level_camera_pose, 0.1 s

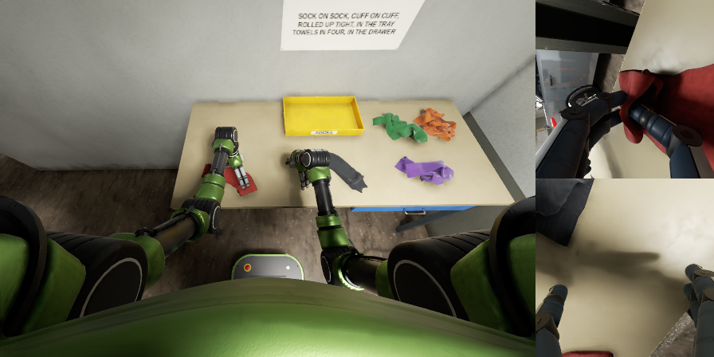R 131 796 426, 0 100 0, 51 0 -86, 126, tips 0 -75 145, 12 74 147, -12 74 147. L -106 805 377, 34 58 -74, -25 81 53, 0, tips 0 12 145, 12 -6 149, -12 -5 147. Base. Head 0 63. Camera 1674, 0 89 45, 100 0 0
R533699357500600500551500414126t500500500i500500500m500500500 L474701344534558426475581553000t500500500i500500500m500500500 B500500500 E500500

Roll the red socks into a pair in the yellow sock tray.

R533699356 L473703345535556425476583551000t500474487i500522488m500520490
